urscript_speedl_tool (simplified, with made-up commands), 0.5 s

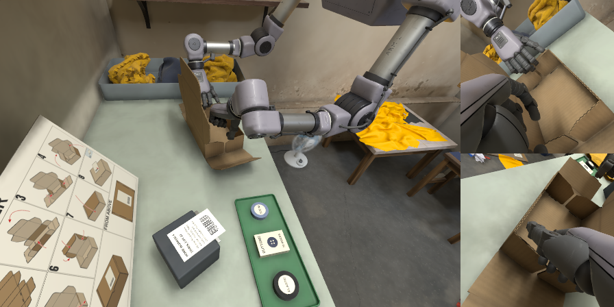R -89 502 828, -10 98 20, 37 22 -90, 0, tips 64 95 80, 24 81 105, 5 84 111, -14 77 106, -33 69 91. L 12 446 554, -13 99 -1, 42 5 -90, 18, tips 15 -24 108, 23 -69 110, 5 -44 75, -11 -40 66, -27 -38 59. Base. Camera 566, 5 70 71, 100 -7 0

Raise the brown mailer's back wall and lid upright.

right: speedl(in_tool([0.000, 0.000, 0.000, 0.00, 0.00, 0.00]), a=5)
right: rq_move(255)
right: set_thumb([0.000, 0.000, 0.000])
right: set_index([0.000, -0.002, 0.000])
right: set_middle([0.000, 0.000, 0.000])
right: set_ring([0.000, 0.000, 0.000])
right: set_little([0.000, 0.000, 0.000])
left: speedl(in_tool([0.005, 0.008, -0.027, 0.03, 0.20, 0.02]), a=5)
left: rq_move(208)
left: set_thumb([0.000, 0.000, 0.000])
left: set_index([0.000, 0.000, 0.000])
left: set_middle([0.000, 0.000, 0.000])
left: set_ring([0.000, 0.000, 0.000])
left: set_little([0.000, 0.000, 0.000])
set_base([0.000, 0.000, 0.000])
